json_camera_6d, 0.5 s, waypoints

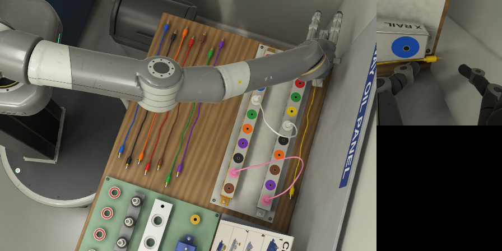R 411 -207 1457, 40 -16 90, 7 -98 -21, 72, tips 0 -49 175, 30 125 157, 0 47 177, -30 125 157. Base. Camera 1408, 0 -23 -97
{"arm": {"position": [0.411, -0.207, 1.457], "rotation": [-0.914, -0.144, 0.378, 0.068, -0.976, -0.207], "gripper": 0.072, "thumb": [0.000, -0.049, 0.175], "index": [0.030, 0.125, 0.157], "middle": [0.000, 0.047, 0.177], "ring": [-0.030, 0.125, 0.157]}, "base": [0.000, 0.000, 0.000]}

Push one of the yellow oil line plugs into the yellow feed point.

{"arm": {"position": [0.409, -0.195, 1.471], "rotation": [-0.914, -0.015, 0.405, -0.040, -0.991, -0.128], "gripper": 0.038, "thumb": [0.000, -0.033, 0.158], "index": [0.030, 0.125, 0.157], "middle": [0.000, 0.031, 0.160], "ring": [-0.030, 0.124, 0.156]}, "base": [0.000, 0.000, 0.000]}
